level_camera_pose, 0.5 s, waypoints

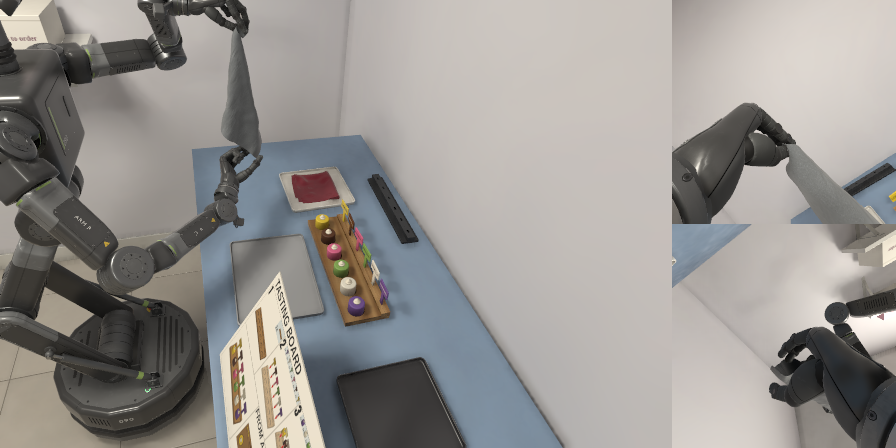R -199 711 1114, 67 -41 62, -68 0 73, 41, tips 15 19 124, 24 75 125, 6 75 125, -10 40 67, -21 39 59. L -213 367 1166, 72 70 6, -69 72 -7, 0, tips 14 -40 125, 24 -48 125, 6 -48 125, -10 -43 56, -22 -42 51. Base. Camera 1770, 5 66 75, 100 -7 0
R450678529567459562432500573041t500500500i500500500m500500500r500500500l500500500 L447592542572570506431572493000t500500500i500500500m500500500r500500500l500500500 B500500500

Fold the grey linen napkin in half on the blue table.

R451677529566459563431500572029t500507500i500493500m500492500l501500499 Lt506462480i493517491m497517489l501501501
